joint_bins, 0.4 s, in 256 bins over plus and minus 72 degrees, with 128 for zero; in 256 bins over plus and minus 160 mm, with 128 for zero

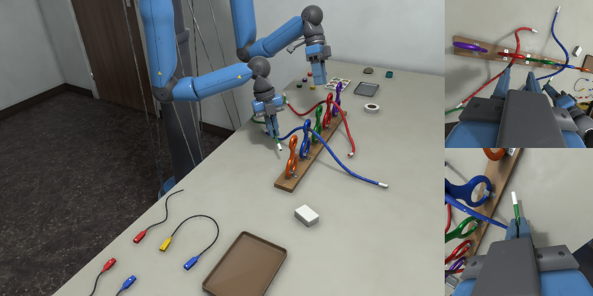R joints -27 -11 120 -10 -95 74, 392 -103 830, 29 -5 -96, -74 -65 -18, 8. L joints -6 0 128 17 -104 17, 464 111 944, 34 -32 -88, 0 -94 35, 36. Torso joints 675. Base. Camera 813 -991 1442, -48 67 -56, 83 55 -6

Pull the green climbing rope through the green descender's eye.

130 119 142 145 145 96 0 128 128 128 128 128 128 98 128 128 128 128
